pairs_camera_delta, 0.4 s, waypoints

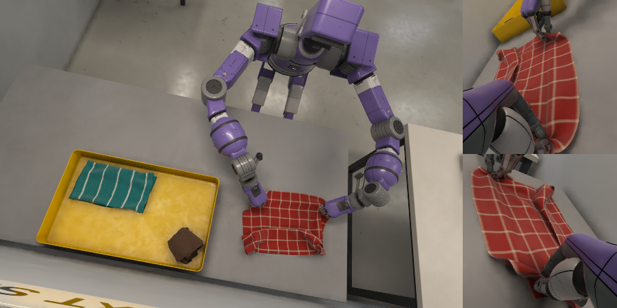R 92 178 1095, -13 35 93, 60 77 -21, 0, tips 17 58 120, 16 72 125, 6 46 65, -10 43 56. L 381 224 1117, -11 35 93, 94 -28 22, 0, tips 17 -39 121, 17 -54 122, 7 -43 65, -10 -42 57. Base. Camera 1882, 12 -36 -93

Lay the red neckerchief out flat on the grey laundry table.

R: position x=-1 y=+1 z=+3 rotation rx=+0.4 ry=-0.2 rz=+0.2 grip=+1 thumb thumb_x=+1 thumb_y=+12 thumb_z=-6 index index_x=+2 index_y=-21 index_z=-6 middle middle_x=+1 middle_y=+0 middle_z=-1 ring ring_x=+0 ring_y=-1 ring_z=+0 | L: position x=+0 y=+3 z=+6 rotation rx=+0.2 ry=+0.3 rz=-0.1 thumb thumb_x=+0 thumb_y=-13 thumb_z=-4 index index_x=+3 index_y=+15 index_z=-6 middle middle_x=+0 middle_y=-1 middle_z=-2 ring ring_x=+0 ring_y=-2 ring_z=-2 | base forward=+0 left=+0 turn_left=+0.0
